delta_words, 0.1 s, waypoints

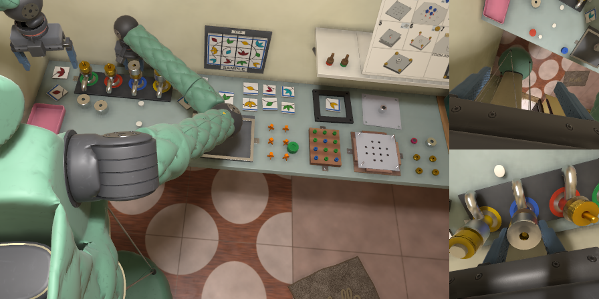R -285 1285 1066, 0 100 0, -100 0 7, 50. L -407 853 707, 0 100 0, 99 0 11, 110. Camera 2200, 5 88 48, 100 -6 0

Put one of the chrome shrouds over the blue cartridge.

R left 1 down 21 close 5 L right 0 tipaway 0
